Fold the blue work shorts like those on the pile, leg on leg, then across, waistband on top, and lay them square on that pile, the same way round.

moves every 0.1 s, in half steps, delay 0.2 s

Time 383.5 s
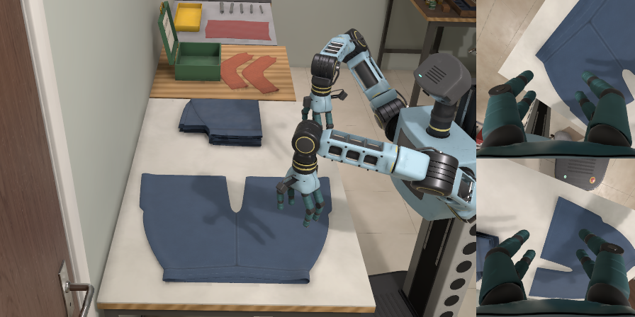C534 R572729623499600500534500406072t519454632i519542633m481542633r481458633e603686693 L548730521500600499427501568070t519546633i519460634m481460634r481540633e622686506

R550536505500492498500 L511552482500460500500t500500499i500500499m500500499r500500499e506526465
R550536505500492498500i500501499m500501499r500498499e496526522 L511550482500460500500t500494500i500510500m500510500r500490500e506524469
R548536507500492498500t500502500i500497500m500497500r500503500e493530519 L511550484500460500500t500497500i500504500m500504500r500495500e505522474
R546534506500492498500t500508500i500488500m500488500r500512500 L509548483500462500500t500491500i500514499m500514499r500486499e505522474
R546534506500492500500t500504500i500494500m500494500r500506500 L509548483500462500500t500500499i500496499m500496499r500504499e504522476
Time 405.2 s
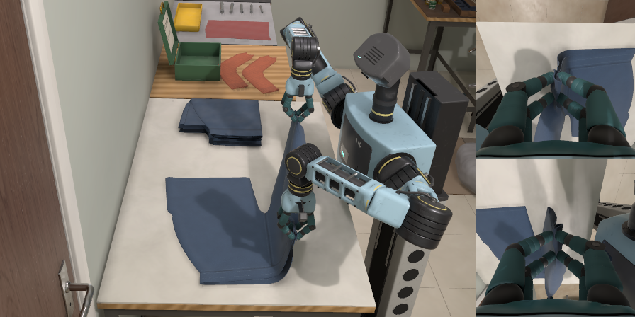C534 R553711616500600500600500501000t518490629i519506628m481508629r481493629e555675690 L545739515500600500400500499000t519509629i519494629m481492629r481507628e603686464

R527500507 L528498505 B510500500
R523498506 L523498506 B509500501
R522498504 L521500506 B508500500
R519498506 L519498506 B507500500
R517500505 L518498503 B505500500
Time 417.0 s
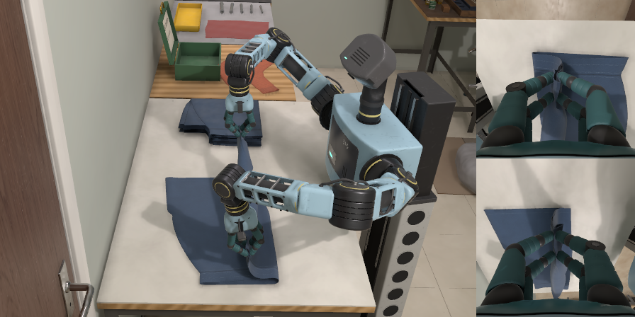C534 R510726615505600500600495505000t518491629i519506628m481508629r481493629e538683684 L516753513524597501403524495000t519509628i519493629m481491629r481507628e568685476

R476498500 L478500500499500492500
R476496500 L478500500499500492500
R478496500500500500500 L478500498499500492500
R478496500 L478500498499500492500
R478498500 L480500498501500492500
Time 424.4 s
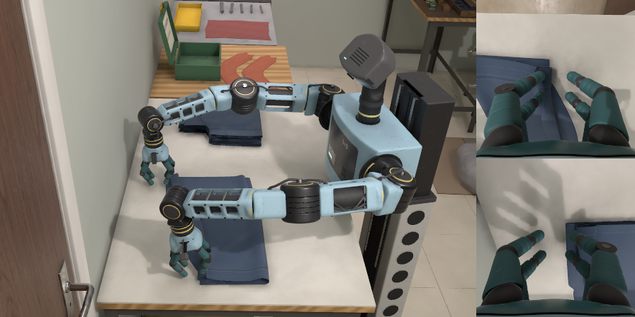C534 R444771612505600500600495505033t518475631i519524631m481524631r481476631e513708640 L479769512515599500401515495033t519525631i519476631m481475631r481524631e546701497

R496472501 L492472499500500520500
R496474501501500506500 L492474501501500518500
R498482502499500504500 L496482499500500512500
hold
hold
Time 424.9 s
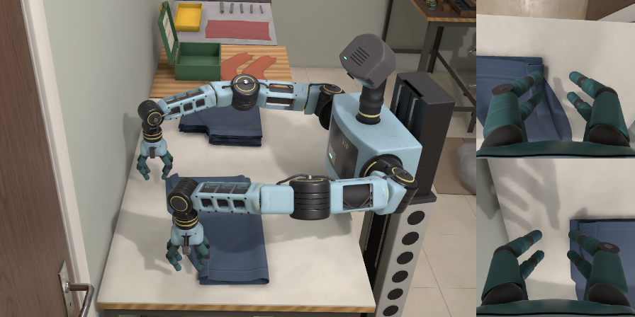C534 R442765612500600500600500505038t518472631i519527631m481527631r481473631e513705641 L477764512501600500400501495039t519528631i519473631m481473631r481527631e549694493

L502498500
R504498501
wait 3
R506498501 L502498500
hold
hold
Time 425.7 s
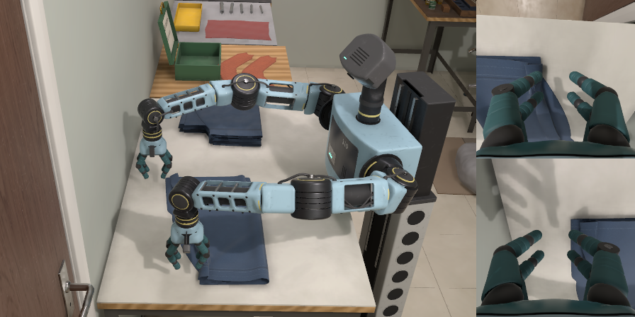C534 R442765612500600500600500505038t518472631i519527631m481527631r481473631e513705641 L476764512501600500400501495039t519528631i519473631m481473631r481527631e550694493

R506498501
L502500500
hold
hold
R511498498500508500500t500497500i500503500m500503500r500497500 L507498505500508502500t500503500i500497500m500497500r500503500
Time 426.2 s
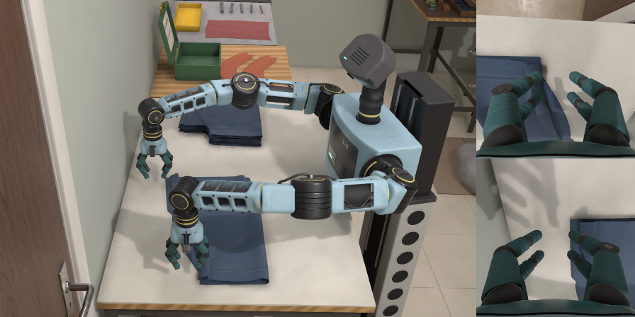C534 R442765612500600500600500505039t518472631i519527631m481527631r481473631e513704642 L476764512501600500400501495039t519528631i519473631m481473631r481527631e550694493

R519498495500516500500t500495500i500506500m500506500r500494500 L512498512500516502500t500505500i500494500m500495500r500506500
R527498495500524500500 L519498518500524500500m500495500r500505500
R532498494500528500500t500496500i500505500m500505500r500495500 L520498522500530500500t500504500i500495500m500495500r500505500
R534498492500532500500t500496500i500504500m500504500r500496500 L524500525502534500500t500504500i500496500m500495500r500504500
R536498490500534500500t500495500i500505500m500505500r500495500 L526500527502538500500t500505500i500495500m500495500r500505500
R538498491500536500500t500495500i500505500m500505500r500495500e506480523 L528500527500540500500t500505500i500495500m500495500r500505500
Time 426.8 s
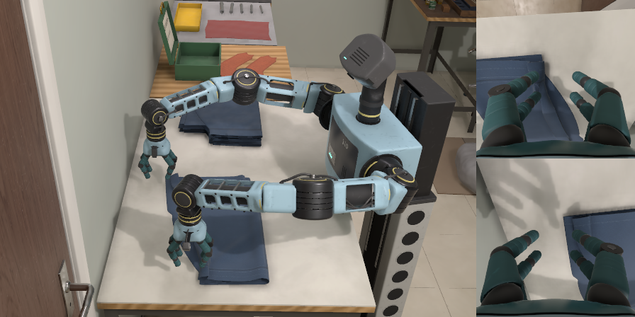C534 R447765611500600500599500489051t518466631i519533631m481533631r481466631e514701648 L479764515500600500401500512051t519534631i519467631m481466631r481534631e551693491

R541498489500538500500t500495500i500506500m500506500r500494500 L529500530500542500500t500505500i500494500m500495500r500506500
R543498489498542500500t500496500i500505500m500505500r500495500 L529500532500544500500t500504500i500495500m500495500r500505500
R543498487498544498500t500495500i500506500m500506500r500494500 L531500532500546500500t500505500i500494500m500494500r500506500
R545498490498544498500 L531500532500548500500
R545498488500544498500t500494500i500506500m500506500r500494500 L533500532500548498500t500506500i500494500m500494500r500506500
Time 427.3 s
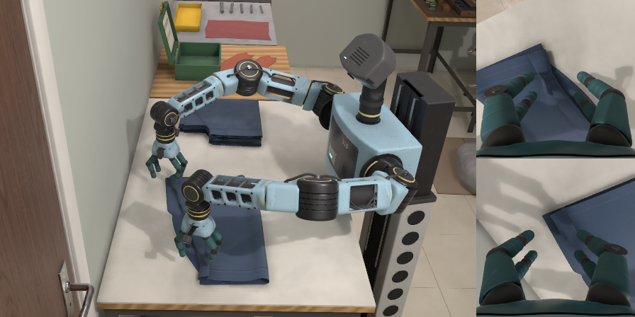C534 R455765609500600500592500461066t518459631i519541631m481541631r481459631e516697654 L485764521500600499409500542066t519541632i519459631m481459631r481541631e553691489

R545498488500546500500 L532500534500548498500
R545498488500546500500t500495500i500506500m500506500r500494500 L532500534500548500500t500505500i500494500m500494500r500506500
R545498488500546500500 L530500534502548500500
R545498488500544498500t500495500i500506500m500506500r500494500 L530500534502548500500t500505500i500494500m500494500r500506500
R543498487500542498500i500504500 L531500532500546498500i500496500r500504500e499496504
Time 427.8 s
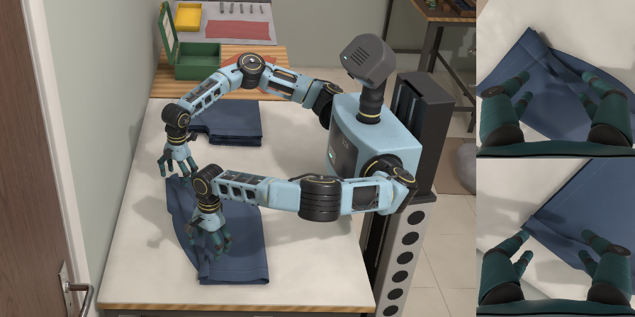C534 R463765606499600500576500435079t518452632i519547631m481547631r481452631e518693659 L491764528500600499427500569079t519548632i519453631m481453631r481547631e554691488

R541498489500542498500t500494500i500506500m500505500r500495500 L531500530500546498500t500505500i500495500m500495500r500505500
R541498489500540500500i500504500 L529500530500542500500
R538498491498538500500t500495500i500506500m500506500r500495500e507484505 L528500527500540500500t500505500i500494500m500495500r500506500
R536500490498534500500i500504500 L526500525500538500500
R532498492500532498500t500495500i500505500m500506500r500494500 L524500525500534500500t500506500i500494500m500494500r500506500
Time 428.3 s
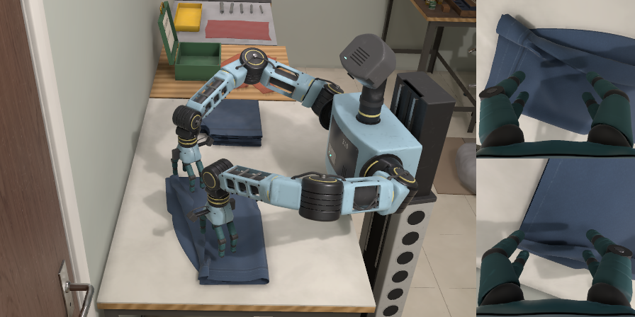C534 R472765604499600500550500413094t518444632i519555631m481555632r481446632e520690661 L497764535500600499457500590093t519555632i519445631m481446632r481555631e554690488

R528498491500528498500 L520500522502530500500
R524500492500524500500t500496500i500504500m500504500r500495500 L517500517502526500500t500504500i500496500m500495500r500504500
R517510495500516500500 L512508510
R511520498t500497500i500504500m500503500r500497500 L507520505500508498500t500503500i500497500m500496500r500503500
R504530501 L504530503
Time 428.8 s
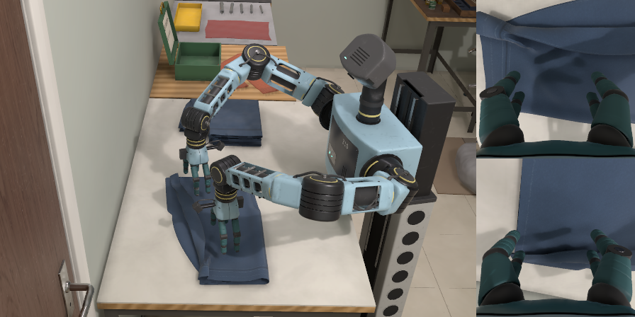C534 R477765602500600500533500405106t518438632i519561631m481561631r481439631e521688662 L501765539499600500476500597107t519562632i519439631m481439631r481561631e554690488

R502536500t500497500i500504500m500504500r500497500 L502536500500502500500t500503500i500496500m500497500r500504500
R502536500 L502536500
R504530501 L502532500
R502520500 L502520500
L502510500
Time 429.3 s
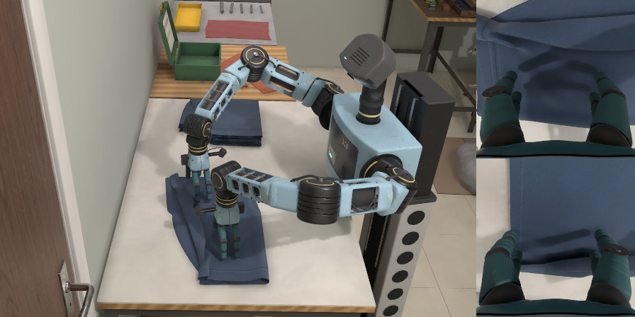C534 R478771602500600500530500405112t518434631i519566631m481566631r481435631e520691661 L501771540500600500479500598112t519566632i519434631m481434631r481566631e553693488

R502502500
hold
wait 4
R500500498
hold
hold
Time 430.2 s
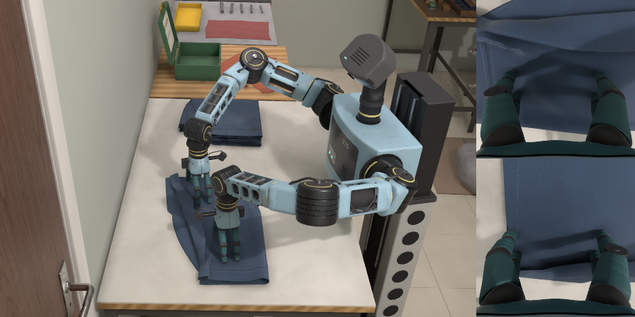C534 R478773602500600500530500405112t518434631i519567631m481567631r481434631e519691661 L501773540500600500479500598112t519566632i519433631m481434631r481567631e553694488

R500498500
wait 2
R502500500
R500500500 L498498498
R494500497 L492498497
R487498496 L485498495
R479498492 L477500494
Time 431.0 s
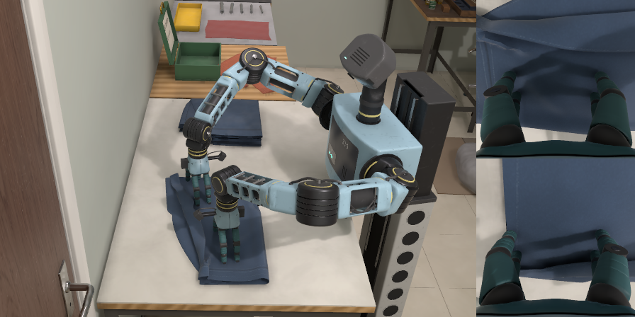C534 R477773602500600500531500405112t518434631i519567631m481567631r481434631e519692660 L501773540500600500479500598112t519566632i519433631m481434631r481567631e552694488

R475498491 L473500493
R473498491 L470500495
R471498491 L469498494
R471498491 L467498492
R472498489 L467498492
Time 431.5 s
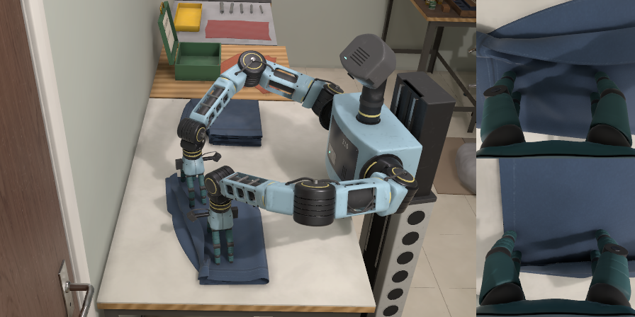C534 R472773600500600500531500405112t518434631i519567631m481567631r481434631e517693656 L495773538500600500479500598112t519566632i519433631m481434631r481567631e550696491

R473498491 L469498492
R477500492 L473498493
R479498492 L477498494
R485498493 L485498495
hold
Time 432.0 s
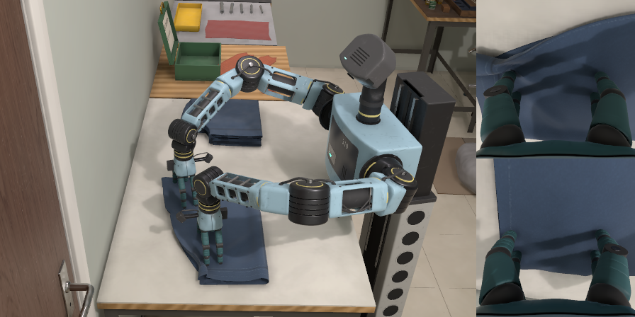C534 R466773598500600500531500405112t518434631i519567631m481567631r481434631e516695652 L488773537500600500479500598112t519566632i519433631m481434631r481567631e548698494

L498500500
hold
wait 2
R502496500 L495498493
R502492500 L491498484
R504488499 L487500479e497500506
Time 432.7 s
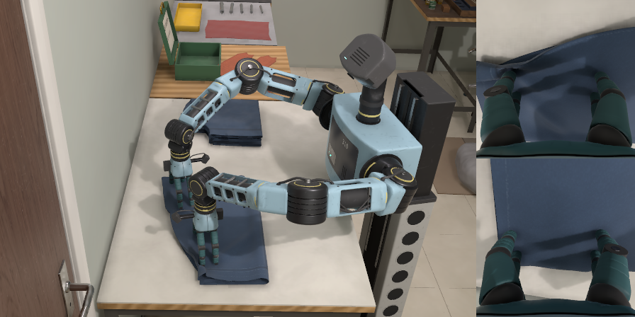C534 R465773597500600500531500405112t518434631i519567631m481567631r481434631e516696651 L486773537500600500479500598112t519566632i519433631m481434631r481567631e548698494

R506486499 L486500477
R506484499 L486500477
R506482499 L486498477
R507482497 L486500477
R507480497 L484500477
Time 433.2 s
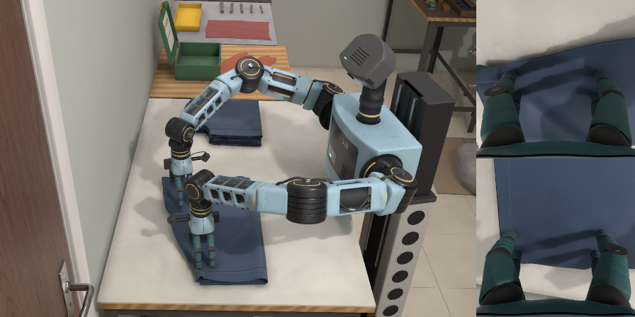C534 R465770597500600500530500405112t518434631i519567631m481567631r481434631e516694651 L483773532500600500479500598112t519566632i519434631m481434631r481567631e548698495

R507480497 L479500482
R507480497 L472498487
R507480497 L467500492
R506480499 L465500494
R506478499 L465500494
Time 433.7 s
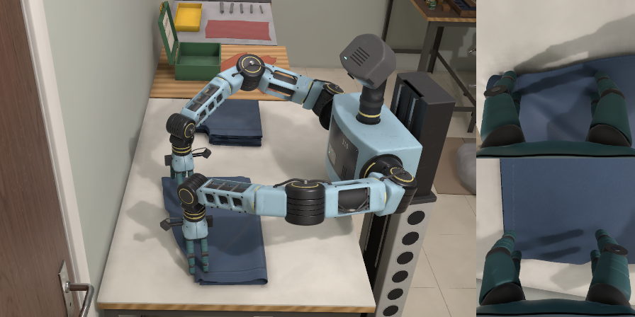C534 R466766597500600500531500405112t518434631i519567631m481567631r481434631e517693652 L478773528500600500479500598112t519566632i519434631m481434631r481567631e546701497

R507480497 L467498492
R507480497 L476486496m500500499
R507482497 L486476498
R507482497 L492464499m500499499
R506482499 L492456499
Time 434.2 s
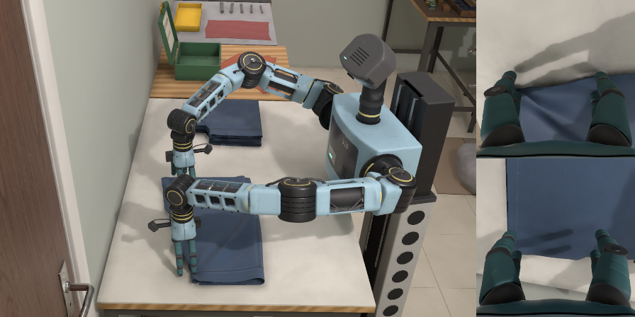C534 R467763596500600500531500405112t518434631i519567631m481567631r481434631e517691652 L471772527500600500479500598112t519566632i519434631m481434631r481567631e543703503

R506484499 L494456499
R504488499 L496460501m500500501
R504492499 L498474500
hold
hold
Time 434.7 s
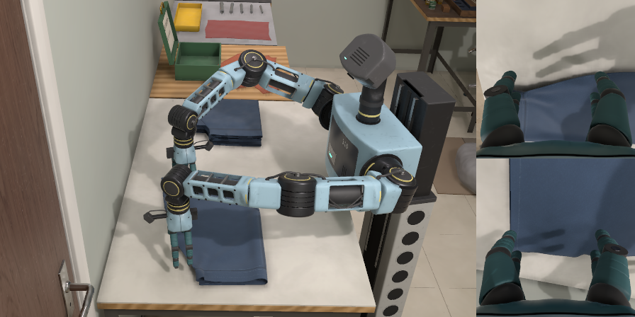C534 R468760596500600500530500405112t518434631i519567631m481567631r481434631e518689652 L469764527500600500479500598112t519566632i519434631m481434631r481567631e543701505

hold
R515500497i500498500m500498500r500501500 L504498509i500501500m500501500r500498500
R528500491t500505501i500491502m500491502r500508502 L505496517500502500500t500495501i500508502m500508502r500491502
R543498485t500503500i500497500m500497500r500503500 L505496527t500497500i500503500m500503500r500497500
R552498483500502500500t500507502i500490503m500490503r500510503 L505494531500504500500t500493502i500511503m500511503r500490503
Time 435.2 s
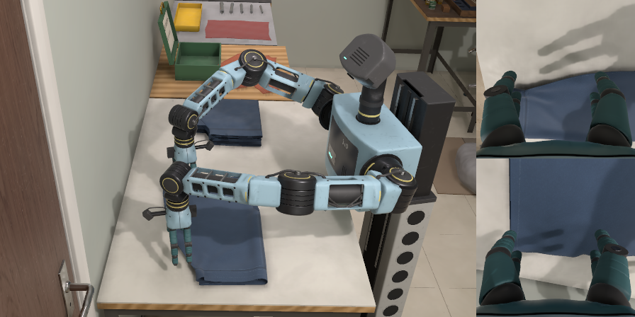C534 R469760595500600500531500405112t518435632i519564632m481564632r481436632e518689653 L469763528500600500479500598112t519564632i519436632m481436632r481564632e543701506

R558498480t500501499i500500499m500500499r500500499e508482503 L506494536500504500500t500499499i500501499m500501499r500500499
R563500479t500506501i500489502m500490502r500510502 L505494540500506500500t500494501i500510502m500510502r500489502
R567498476t500500498i500501498m500501498r500499498 L504494543500506500500t500500498i500498498m500498498r500501498
R572498474t500505501i500492501m500492501r500508501 L506494546500506500500t500495501i500508501m500508501r500492501
R574498473500502498500t500517502i500475501m500475501r500525501 L506494546500506500500t500484502i500525501m500525501r500475501
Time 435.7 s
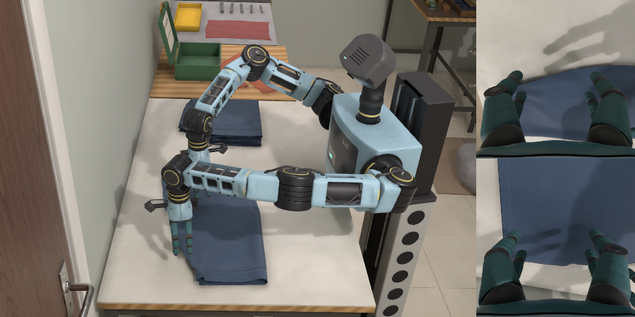C534 R483759590499600500530500405097t518442632i519556633m481556633r481444633e520685655 L470762537500600500483500598098t519558632i519444633m481444633r481556633e542700510

R574498473t500501499i500501499m500501499r500499499 L506494546500506500500t500498499i500500498m500500498r500501498
R574498473t500505500i500493500m500493500r500507500 L506494546500506500500t500499499i500501499m500501499r500498499
R574498475498502500500t500494498i500511497m500511497r500489497 L506496546502506502500t500496499i500504499m500504499r500495499
R572500474t500500499i500500499m500500499r500500499 L506496546502506502500t500501500i500497499m500497499r500503499
R569500476t500498499i500506498m500505498r500494498 L504494543500506500500t500504499i500494498m500494498r500506498
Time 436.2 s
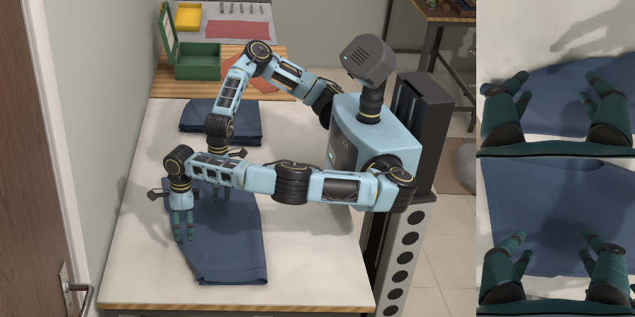C534 R498759585500600500528500404084t518448632i519548633m481549633r481451633e521681654 L470761547500600500487500599077t519548632i519455633m481455633r481544633e541700515

R565500477t500504500i500494500m500495500r500505500 L505494540500506500500t500504499
R559500478t500501500i500502499m500501499r500499499 L506494536t500499499i500497499m500497499r500503499
R552498481500502498500t500505500i500492500m500493500r500508500 L505496531500504500500t500496500i500507500m500507500r500492500
R546498484t500498499i500502499m500503499r500497499 L504496525t500499500i500501500m500501500r500499500
R530498489t500499499i500503499r500497499 L505498517t500494500i500510500m500510500r500490500
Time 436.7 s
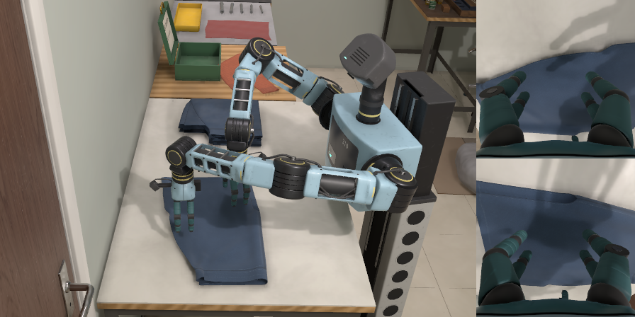C534 R509760580500600500528500404081t518451632i519547632m481547632r481453632e522679652 L471760554500600500490500600084t519551631i519450631m481450632r481549631e540701521

L504498509t500501500i500497500m500497500r500504500
hold
Lm500495499
hold
hold
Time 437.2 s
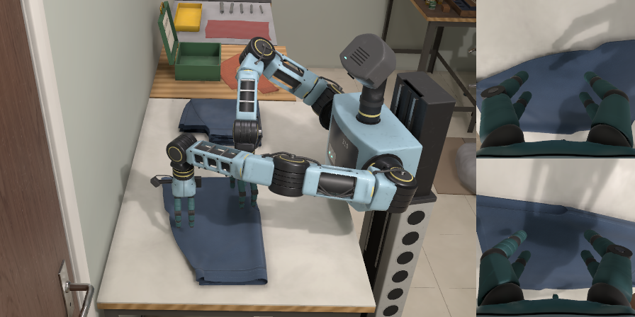C534 R513759579500600500527500404084t518450631i519550631m481550631r481450631e523678650 L471760556500600500491500600084t519550632i519450632m481450632r481550632e540701523

hold
R502500498 L503500494 B500500499
R503500496500498500500 L503500492 B500500497
R503500492 L506498489500498500500 B500501495
R502498490500496500500 L506498487 B500501493
R502498488500496502500 L507498481500496500500 B500501492
R502498486500494502500 L508498479500496500500 B500501490
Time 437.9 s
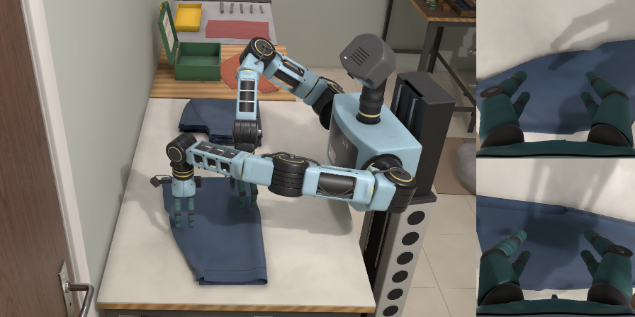C534 R513760579501600500527500404084t518450631i519550631m481550631r481450631e523678650 L471760557500600500492500600085t519551632i519450632m481450631r481550632e539700522

R505498485500494500500 L510498477500494500500 B501501489
R505498483500494500500 L511498474500494500500 B501502487
R504500480500494500500 L510500469500492500500 B500502486
R504500478500492500500 L510500465500492500500 B500502485
R506500477500492500500 L513498464500492500500 B501502484
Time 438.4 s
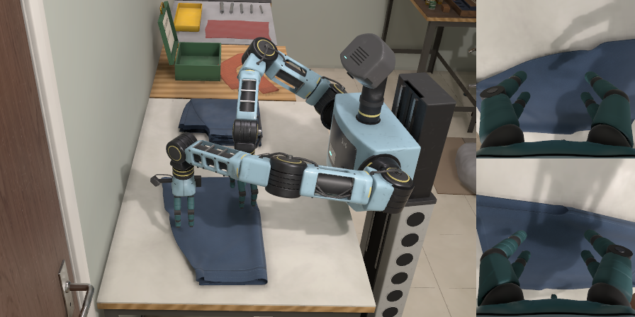C534 R513759580500600500527500404084t518450631i519550631m481550631r481450631e525678651 L470760557500600500492500600085t519551632i519450632m481450631r481550632e537699519

R504500476500492500500 L513498462500492500500 B501502482
R503500474500490500500 L513500460500490500500 B500502481
R505498472500490502500 L514498456500490500500e509486461 B500502480
R507498471500490502500 L516498454500490500500 B501503479
R506498469500490502500 L515498452500488500500 B501503478
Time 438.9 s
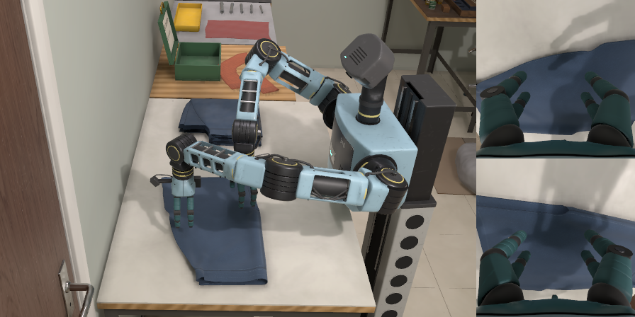C534 R513760580501600500527500404084t518450631i519550631m481550631r481450631e529679650 L470760557500600500492500600085t519551632i519450632m481450631r481550632e534697514

R504500468500488500500 L515500452500488500500 B500503477
R504500466500488500500 L515498450500488500500 B500503477
R506498467498488500500 L517498450500488500500 B501503476
R506498465498488500500 L516498448500488498500 B501503476
R504500466500488500500 L516500448500488498500 B501503475
